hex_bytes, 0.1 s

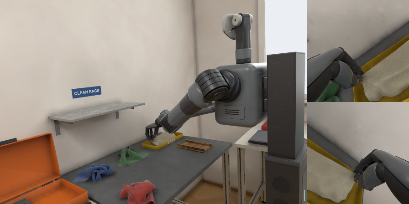R 103 432 1594, -17 98 13, -75 -21 63, 0, tips 17 46 120, 24 58 125, 6 56 124, -13 51 121. L -44 438 1409, -16 98 13, 78 21 -59, 0, tips 15 -40 123, 24 -52 125, 6 -52 125, -13 -48 121. Base. Camera 502, -1 13 99, 100 8 0

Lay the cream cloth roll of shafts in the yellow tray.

8068198248187FC7FFFFF8008008008008008008008008008008008007FF7E98237DB7FD801FFF800800800800800800800800800800800800800800800
